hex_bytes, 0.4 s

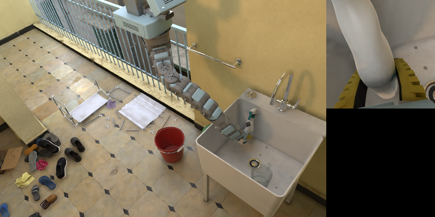R 353 1484 1108, 45 77 46, 71 0 -70, 54. Base. Camera 2145, -11 71 69, 99 15 0

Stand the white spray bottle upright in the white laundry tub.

6EE800944800800800822800800800
